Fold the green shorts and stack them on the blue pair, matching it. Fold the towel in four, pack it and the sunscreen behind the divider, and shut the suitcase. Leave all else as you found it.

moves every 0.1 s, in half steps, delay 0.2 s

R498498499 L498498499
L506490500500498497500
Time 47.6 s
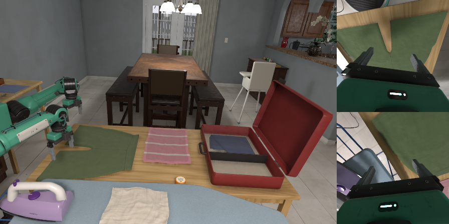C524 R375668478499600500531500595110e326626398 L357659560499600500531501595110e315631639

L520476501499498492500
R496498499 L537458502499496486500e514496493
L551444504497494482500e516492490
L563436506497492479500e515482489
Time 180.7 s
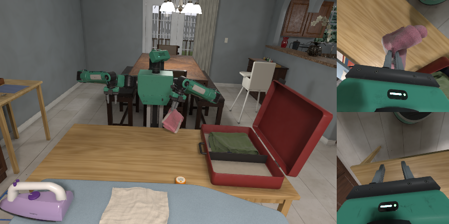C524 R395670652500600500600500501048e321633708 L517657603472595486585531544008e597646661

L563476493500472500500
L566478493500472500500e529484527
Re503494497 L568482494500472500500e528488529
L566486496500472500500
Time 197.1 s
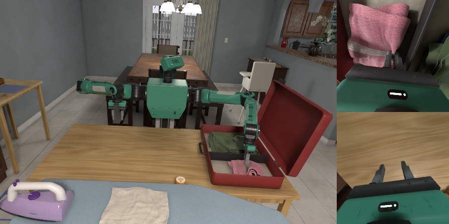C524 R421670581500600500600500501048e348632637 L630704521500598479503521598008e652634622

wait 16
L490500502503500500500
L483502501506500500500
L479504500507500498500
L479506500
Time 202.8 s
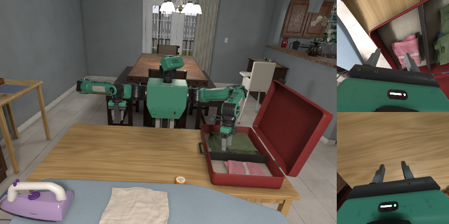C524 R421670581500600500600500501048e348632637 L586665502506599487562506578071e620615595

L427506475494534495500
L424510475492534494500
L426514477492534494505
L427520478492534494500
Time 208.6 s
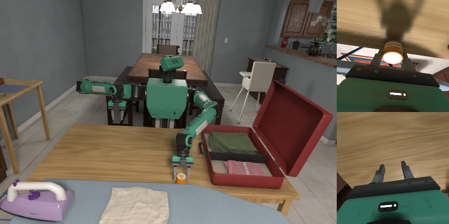C524 R421670581500600500600500501048e348633637 L527699474500594466600500500056e576638572

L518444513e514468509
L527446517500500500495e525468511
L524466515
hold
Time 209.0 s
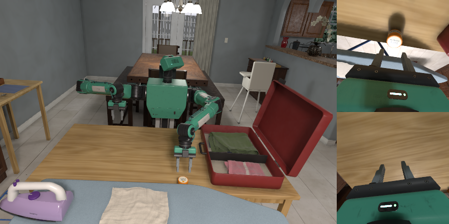C524 R421670581500600500600500501048e348632637 L530687475501594466600500501051e578631573

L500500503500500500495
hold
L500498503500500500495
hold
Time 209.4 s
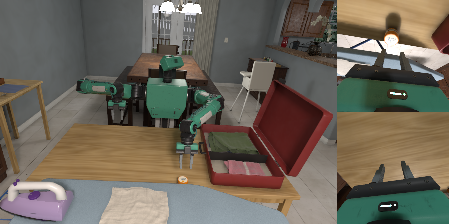C524 R421670581500600500600500501048e348633637 L532684477500594466600500500041e582628575

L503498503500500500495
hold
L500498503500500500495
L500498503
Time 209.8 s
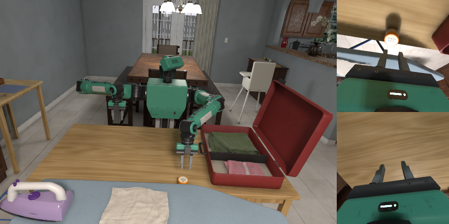C524 R421670581500600500600500501048e348633637 L532684477501594466600500501031e581628575

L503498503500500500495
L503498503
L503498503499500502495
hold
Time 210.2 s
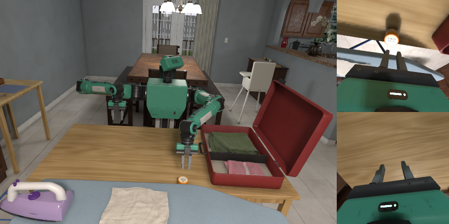C524 R421670581500600500600500501048e348633637 L532684477501594466600499501021e581628575

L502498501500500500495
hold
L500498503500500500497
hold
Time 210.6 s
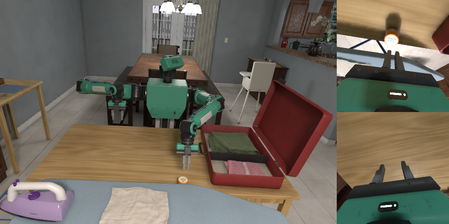C524 R421670581500600500600500501048e348633637 L532684477500594466600500500011e582628575

L503498503500500500540
L503498503500500500540
L502498504500500500540
L502498504500500500534
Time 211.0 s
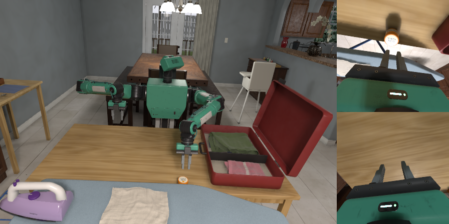C524 R421670581500600500600500501048e348633637 L532684477501594466600500501031e581628575

hold
L502498501
hold
L500504500
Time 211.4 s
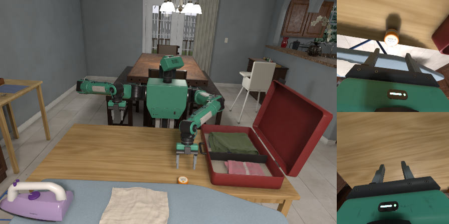C524 R421670581500600500600500501048e348633637 L532684477501594466600499501076e581628575

L497516500
L494528498499500502500
L493536496
L494542498
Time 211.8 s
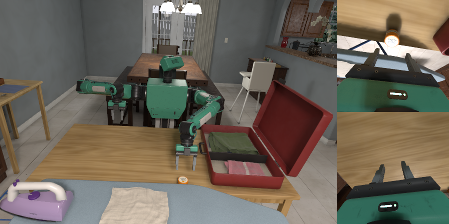C524 R421670581500600500600500501048e348633637 L531686476501594466600500500076e581629574

L497542497
L500540497
L501540496e484524494
L500540497
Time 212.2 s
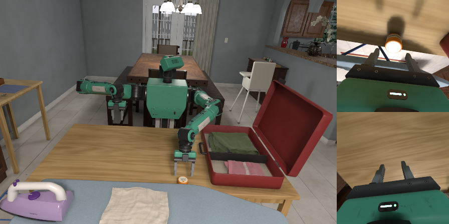C524 R421670581500600500600500501048e348633637 L530696475500594466600500501076e579634573

L501542498
L503538497
L503532497
L502518501
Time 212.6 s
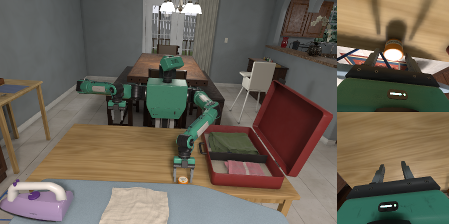C524 R421670581500600500600500501048e348632637 L530705474500594466600500501076e578639572

L503506503
hold
L503498503500500500460
L502498501500500500460
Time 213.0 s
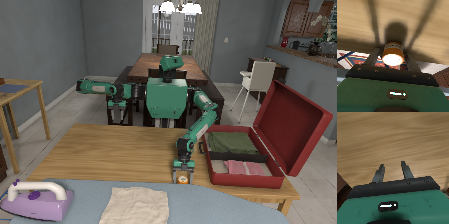C524 R421670581500600500600500501048e348632637 L530709473500594466600500501076e577642572

L500498503500500500460
L502498504500500500460
L503498503500500500490
L503498503500500500490
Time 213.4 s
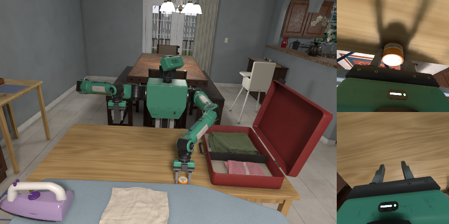C524 R421670581500600500600500501048e348632637 L530709473500594466600500501055e577642572

L500498503500500500490
hold
hold
L503498503
hold
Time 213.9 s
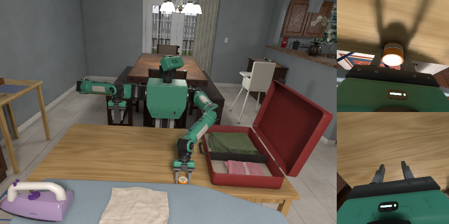C524 R421670581500600500600500501048e348632637 L530709473500594466600500501055e577642572

hold
L502496504
L502486510499500502500
L503472515
L505468525
L507470532e525470508
L506478536
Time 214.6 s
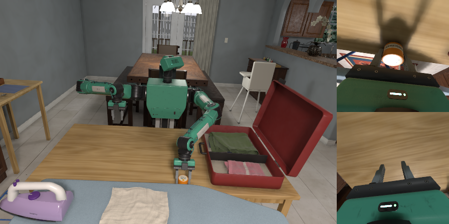C524 R421670581500600500600500501048e348632637 L530706475500594465600500501055e579640572

L506482534
L505490522
L505494509
hold
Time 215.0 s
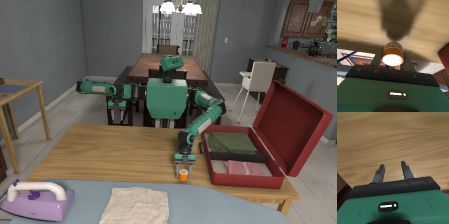C524 R421670581500600500600500501048e348633637 L531702481500594465600500501055e586634574

hold
L504488508500494500500
L507476516500488500500
L512462523500482500500
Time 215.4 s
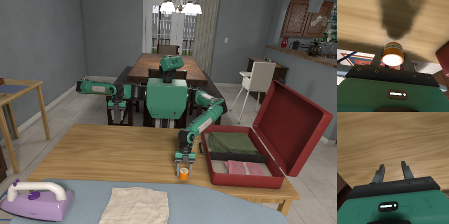C524 R421670581500600500600500501048e348633637 L531701482500594466600500501055e587633575

L515454526500478500500
L520450530500474500500
L523450532500470500500e508460512
L523456532500468500500
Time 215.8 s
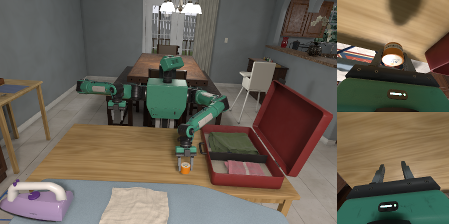C524 R421670581500600500600500501048e348633637 L534692488506594466598500518055e591626577

L524462531501468498500
L528470529502468501500
L532474524500466500500
L535478524500468500500
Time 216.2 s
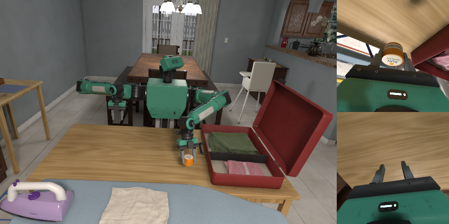C524 R421670581500600500600500501048e348633637 L538685493513594468593500538055e592620579

L537478521500468500500e508482509
L543480520500468500500e511482509
L544482519500468500500e511486509
L546484517500468500500
